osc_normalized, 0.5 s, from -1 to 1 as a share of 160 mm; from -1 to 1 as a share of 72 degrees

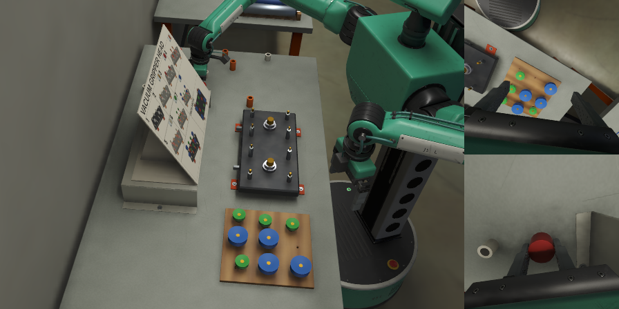R 595 -380 12, 0 0 -100, 31 95 0, 41. L 425 380 264, 0 0 -100, 0 100 0, 110. Base. Camera 945 1016 1151, -23 -65 -72, -96 28 5

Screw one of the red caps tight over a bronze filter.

[-0.002, 0.002, 0.445, 0.000, 0.001, 0.068, 0.42, 0.000, 0.000, 0.000, 0.000, 0.000, 0.000, -1.00, 0.000, 0.000, 0.000]
